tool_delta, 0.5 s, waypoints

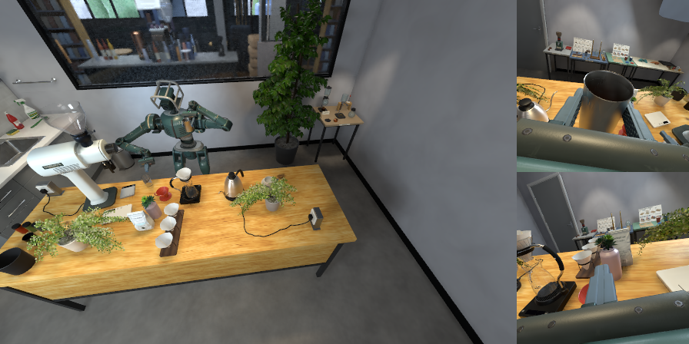R -888 1049 1077, 37 9 -93, -93 -1 -37, 0. L -525 738 1241, -2 25 -97, -100 2 3, 57. Base. Camera 1274, 0 70 71, 100 0 0

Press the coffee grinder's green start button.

R500500500500500500501 L500500500500500500490 B514416454
